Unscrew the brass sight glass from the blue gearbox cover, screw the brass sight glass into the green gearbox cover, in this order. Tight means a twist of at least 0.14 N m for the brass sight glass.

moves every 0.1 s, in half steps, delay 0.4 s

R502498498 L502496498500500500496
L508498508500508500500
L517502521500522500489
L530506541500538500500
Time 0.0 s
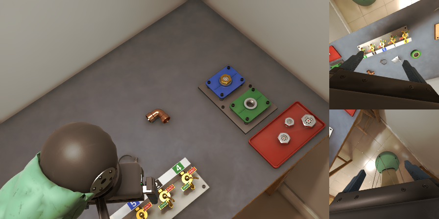C562 R589622253500600500600500505110e667475215 L466647283500600500400500495110e392608183

L539508556500552500491
R504498498 L547512568500562500500
L550512576502570502491
L554512578502572502500
L554512578502574500491e546528596
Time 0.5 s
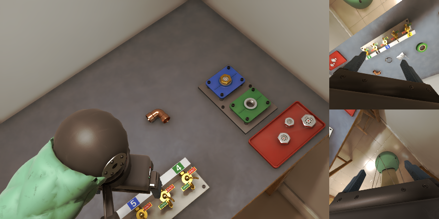C562 R589622253500600500600500505110e667475215 L471648291501600500402501520089e395613193

L554514578500574500500e546524590
L552516578502574500490e550522588
L554518580502574500500
L552518578502572500491
R500498498 L554518580502574500500
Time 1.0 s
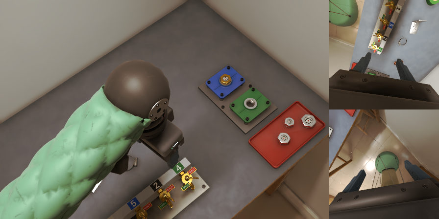C562 R589622253500600500600500505110e667475215 L484653311500600499434501575071e405621216

L552518576502574500491
L552522576502574502500
L552522576502572502497
L552524578502574500500e565504571
L552526578502574500500e565502567
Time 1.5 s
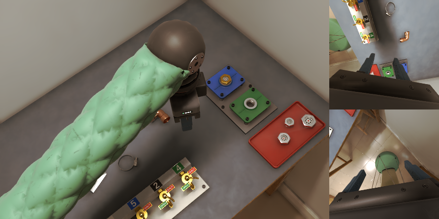C562 R589622253500600500600500505110e667475215 L497659333501600499496501600043e419625237

L550530576502574500500e569506565
L549534574502574500500e571506563
L545540570502572500500
L545546566502572500500
L539550556502568500500
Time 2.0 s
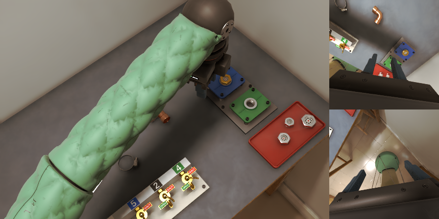C562 R589622253500600500600500505110e667475215 L510666354500600499559500580040e435626254

L530552543502562500500
L519550527502550500500
L509540514502536500500
L504524504502520500500
hold
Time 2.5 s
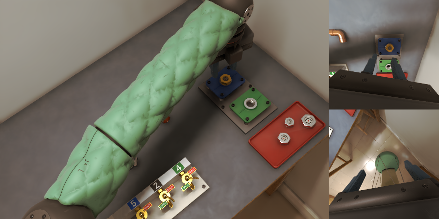C562 R589622253500600500600500505110e667474215 L521679370500600499595500530040e450629265

hold
L502496498500500500500
hold
Le510496508
Le504474510
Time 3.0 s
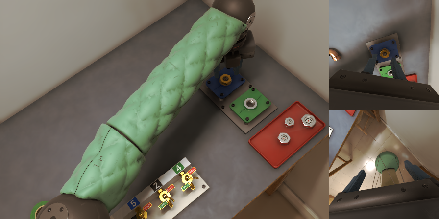C562 R589622253500600500600500505110e667474215 L522686372500600500599500513040e452631266

Le503460512
Le505450516
Le507450516
Le511452518
Le511456514
Le513466513
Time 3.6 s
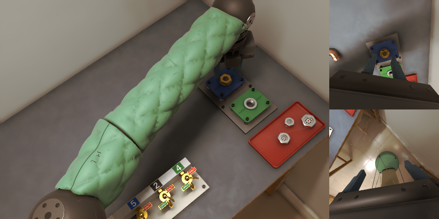C562 R589622253500600500600500505110e667474215 L522686372500600500599500513040e451622267

hold
hold
hold
hold
L502508500
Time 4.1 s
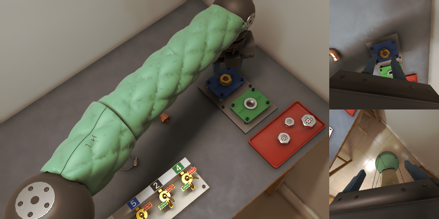C562 R589622253500600500600500505110e667475215 L522686372500600500599500513040e450611269

L502518500
L504524500
L504524500
L504522500
L502516498
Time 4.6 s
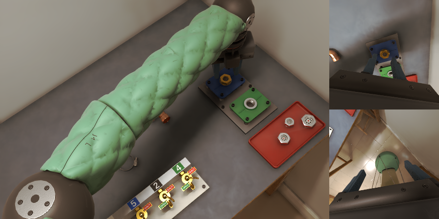C562 R589622253500600500600500505110e667474215 L522688372500600500599500513040e450613269

L502510498e514508507
L500506498
hold
hold
L502498498500500500460
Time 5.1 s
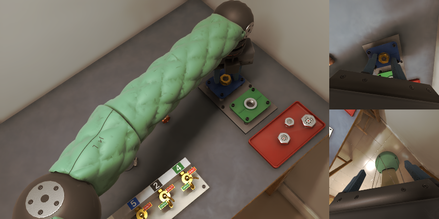C562 R589622253500600500600500505110e667474215 L522694372500600500599500513040e452615269

hold
hold
hold
hold
hold
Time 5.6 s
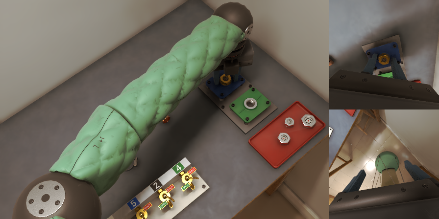C562 R589622253500600500600500505110e667475215 L522695372500600500599500513028e452615270

hold
L502494498
L504492496
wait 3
L504492496500460500500
L504492496500418500500e512510505
L504492496500394500500e512510505
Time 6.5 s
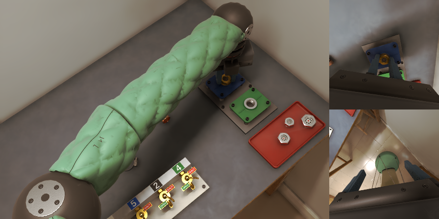C562 R589622253500600500600500505110e667474214 L522695372500600500599500513026e452615269

L504492496500388500500e512510505
L504492496500386500500e512512505
L504492496500382500500e514512507
L504492496500384500500e514512507
L504490496500384500500e514514507
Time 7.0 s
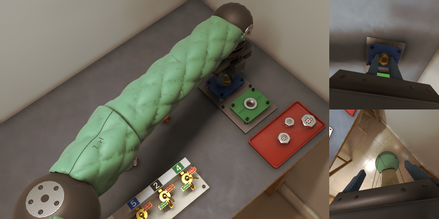C562 R589622253500600500600500505110e667474214 L522694372500600500569500572026e451616269

L504490496500382500500e514514507
L504490496500384500500e514512507
L504492496500386500500e514512507
L504492496500386500500e514512507
L504492496500382500500e516514509
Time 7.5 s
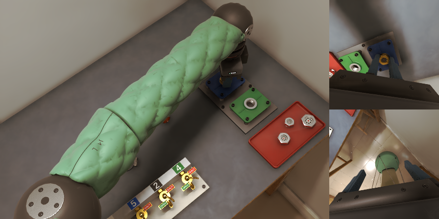C562 R589622253500600500600500505110e667474214 L522694372500600500471500596026e451618269

L504492496500382500500e516514509
L504492496500384500500e514518505
L504492496500384500500e514516505
L504492496500384500500e514516505
L504492496500384500500e514516505
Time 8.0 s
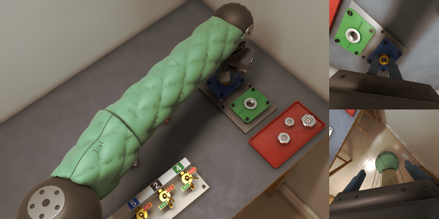C562 R589622253500600500600500505110e667474214 L522694372500600500403500523026e451619269

L504490496500384500500e514514505
L504492496500384500500e514514505
L504492496500396500500e514514505
L504492496500412500500e514514505
L504492496500446500500
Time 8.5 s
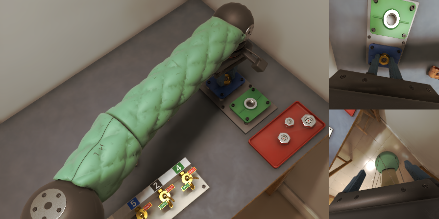C562 R589622253500600500600500505110e667474214 L522694372500600500431500427026e451622268

hold
hold
hold
L504492496500500500514
hold
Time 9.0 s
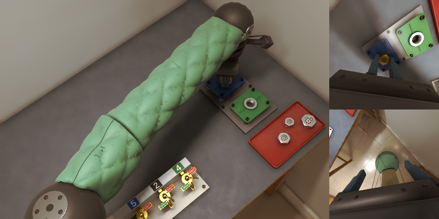C562 R589622253500600500600500505110e667474214 L522694372500600500485500401026e452623268

hold
hold
L502496500500516500500
L502496500500544500500
L502496498500576500500e512498509
L502496498500598500500
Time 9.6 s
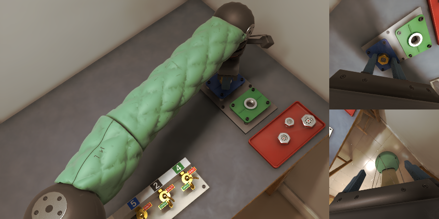C562 R589622253500600500600500505110e667474215 L522693372500600500485500401040e452623268

L500496498500610500500
L500498496500614500500e512496509
L502496498500616500500
L502494498500614500500
L502496498500616500500e515496511
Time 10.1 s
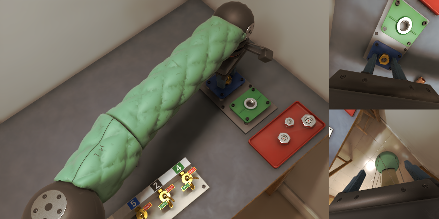C562 R589622253500600500600500505110e667475215 L522693372500600500426500433040e451622268

L502496498500616500500
L502494500500614500500
L502498498500614500500e514500509
L502498498500616500500
L502496498500616500500
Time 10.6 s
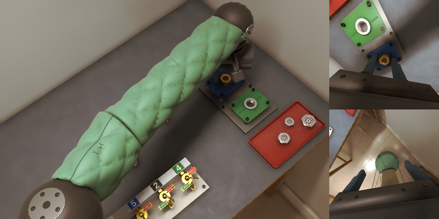C562 R589622253500600500600500505110e667475215 L522693372500600500405500532040e451619269

L502496498500614500500e512498507
L500496498502616500500
L500494498502616500500
L502496498500614502500e517498511
L504496498500616502500
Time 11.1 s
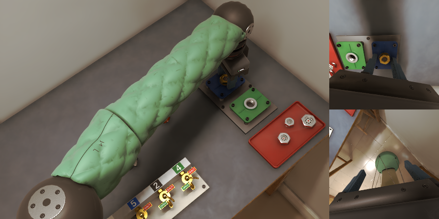C562 R589622253500600500600500505110e667475215 L522694372501600499479501598040e452618269

L504496498500614500500
L500498498500598500500e512502507
L500496498500574500500
L502494498500542500500
L502498496500516500500
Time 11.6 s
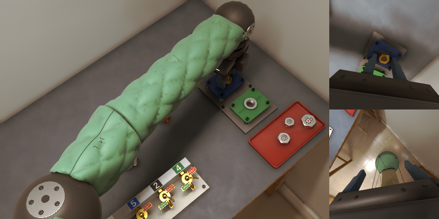C562 R589622253500600500600500505110e667475215 L522694372500600500573500568040e452616269

L502496498
hold
L502496498500500500460
hold
hold
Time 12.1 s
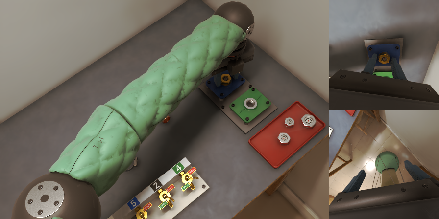C562 R589622253500600500600500505110e667475215 L522694372500600500593500537040e451615269

hold
hold
hold
L502496498500474500500
L502496498500430500500e512510505
L502496498502398500500
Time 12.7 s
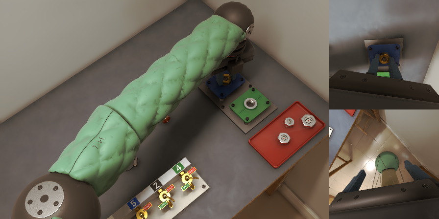C562 R589622253500600500600500505110e667475215 L522694372500600500593500537026e451615269

L502496498500388500500e512510505
L502496498500384500500
L502496498500386500500
L502496498500384500500e514512507
L500496496500386500500
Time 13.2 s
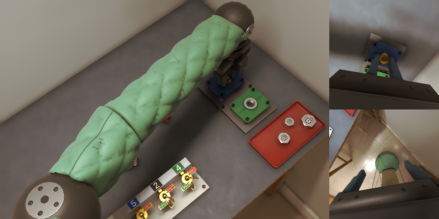C562 R589622253500600500600500505110e667474215 L522694372500600500552500585026e451616269

L502496496500386500500
L500496496500384500500e512514505
L502496494500384500500
L502496494500386500500e512512505
L502496494500386500500
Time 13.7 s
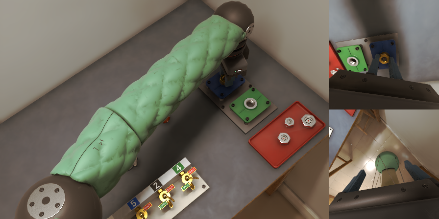C562 R589622253500600500600500505110e667474215 L522693373500600500453500588026e451618269

L502496494498386500500e514516505
L504496492498384500500
L504496492498384500500e514514505
L504496492498384500500e514514505
L504496492500382500500e514514507
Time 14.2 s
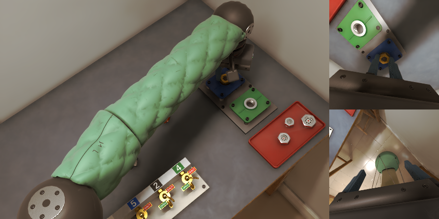C562 R589622253500600500600500505110e667474214 L522693373500600501400500493026e451620268

L506496494500382498500e514514507
L506496494500384498500
L506496494500408498500
L506496494500454498500
hold
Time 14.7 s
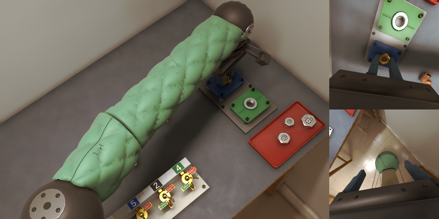C562 R589622253500600500600500505110e667474214 L522693373500600501447500415026e451621268

hold
L506496496500502498514
hold
hold
hold
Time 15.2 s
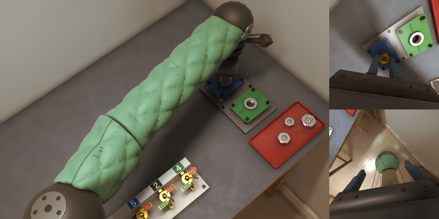C562 R589622253500600500600500505110e667474214 L522693372500600500487500401026e451623268

R502498498 L502496498500506500500
L502496498500530500500
L502496498500560500500e515498511
L502496498500590500500
L502496498500606502500
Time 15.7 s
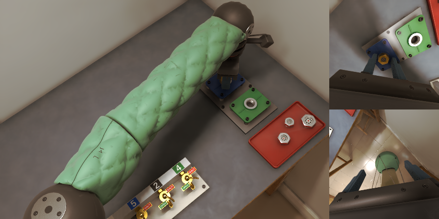C562 R589622253500600500600500505110e667474215 L522693372500600500485500401040e451623268

L502498498500614502500e514496509
L502498498500614500500
L502496500500616500500e515494511
L502496498500616500500
L502494500500618500500
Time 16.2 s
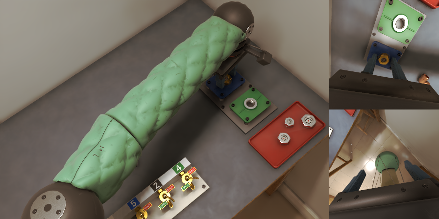C562 R589622253500600500600500505110e667474215 L522693372500600500419500441040e451621268

L500496498500616500500e515496511
L502498498500616500500
L502496498500614500500
L502498496500616502500e514500509
L502496498500616502500
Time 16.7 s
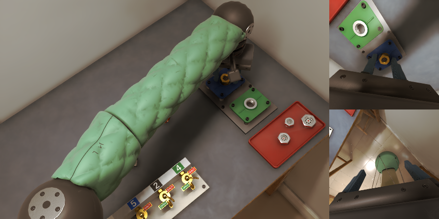C562 R589622253500600500600500505110e667475214 L522694372500600500409500541040e451619269

L502496498500616500500
L502496498500616500500e512500507
L500496500500616500500
L500494500500614500500
L502498498500614500500e512500507
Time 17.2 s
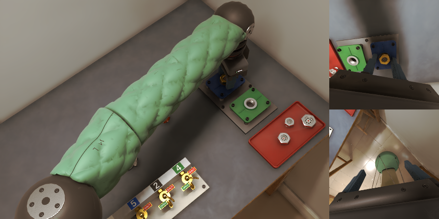C562 R589622253500600500600500505110e667474215 L522694372500600500489500599040e452618269

L502496498500610500500
L502496498500586500500
L502496498500556500500
L502496498502528500500
L502496498
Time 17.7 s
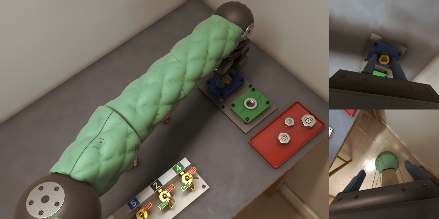C562 R589622253500600500600500505110e667475215 L522693372500600500580500560040e452615269

L502498498500502500500
L502496498500500500460
hold
hold
hold
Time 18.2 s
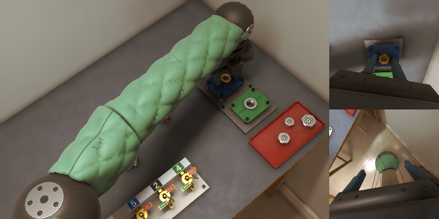C562 R589622253500600500600500505110e667475214 L522694372500600500593500537040e451616269

hold
hold
hold
hold
L502496498500492500500
L502496498500454500500e514504509
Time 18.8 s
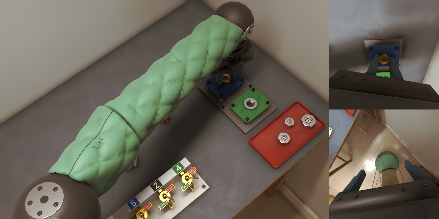C562 R589622253500600500600500505110e667475215 L522693372500600500593500537026e451616269

L502496498500412500500
L502496498500388500500e514510507
L502496498500386500500
L502496498500382500500e514512507
L502496498500384500500
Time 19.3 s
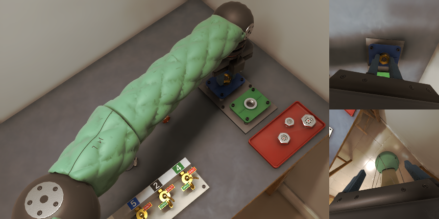C562 R589622253500600500600500505110e667475214 L522693372500600500576500565026e451616269

L502496498500382500500e514512507
L502496498500384500500
L502496498500386500500e514512507
L502496498500382500500
L502496496500382500500e512514505
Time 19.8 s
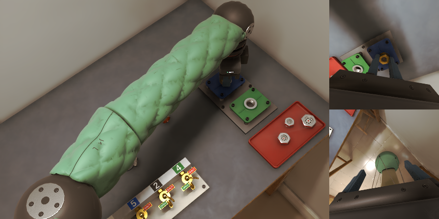C562 R589622253500600500600500505110e667474214 L522693372500600500482500598026e451617269

L502496496500384500500
L502496496500384500500e512512505
L502496496500386500500
L504496496500386500500
L504496496500384500500e514516505
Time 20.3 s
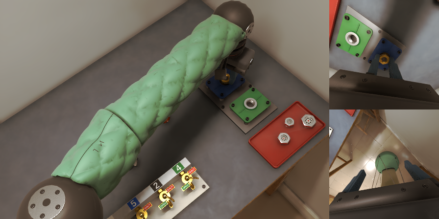C562 R589622253500600500600500505110e667475214 L522693373500600500406500534026e451619269

L504496496500384500500
L504496496500386500500e514510507
L504496496500386500500
L504496496500392500500
L504496496500430500500
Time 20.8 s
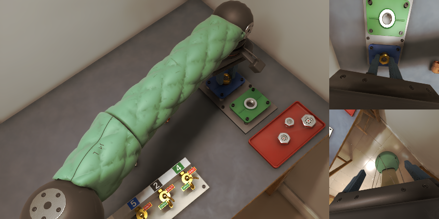C562 R589622253500600500600500505110e667474214 L522693373500600500424500435026e451621268

L504496498500474500500
hold
hold
L504496498500500500514
hold
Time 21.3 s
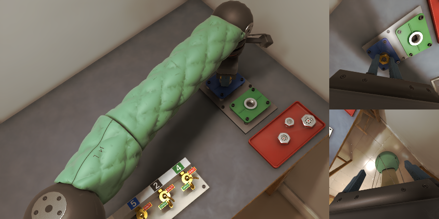C562 R589622253500600500600500505110e667474214 L522693372500600500486500401026e451623268

hold
hold
L502496498500506500500
L502496498500532500500e512498507
L502496498500562500500
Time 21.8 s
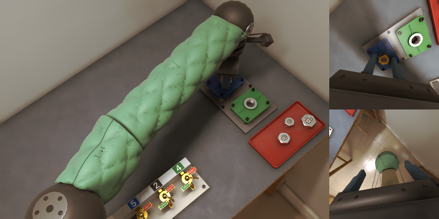C562 R589622253500600500600500505110e667474215 L522693372500600500486500401040e452623268

L500496498500588500500
L502498498500606500500e515496511
L502498498500612500500
L502496498502616500500
L502496498500616500500e512496507
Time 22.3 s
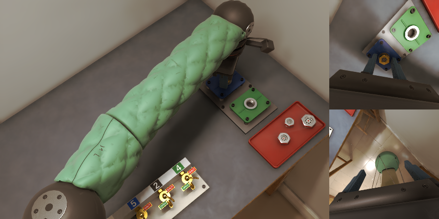C562 R589622253500600500600500505110e667474215 L522693372500600500449500414040e452622268

L500496498500616500500
L502494498500616500500
L502498498500616500500e512498507
L502496500500616500500
L502496498500614502500
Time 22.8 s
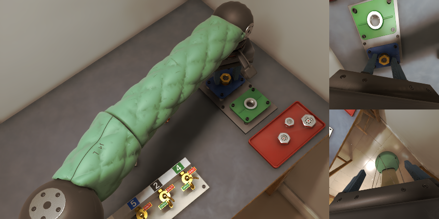C562 R589622253500600500600500505110e667474215 L522693372500600500400500500040e451619269

L502498496500616502500e512500507
L502496498500618500500
L500494498500614500500e510498506
L502496498500614500500
L502496500500614500500e514496509
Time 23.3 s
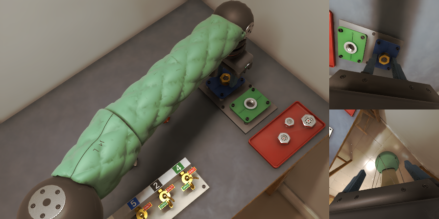C562 R589622253500600500600500505110e667474215 L522693372500600500450500587040e452618269

L502498498500616500500
L502494500500616500500
L502496498500610500500e514502509
L502496498500586500500
L502496498500554500500
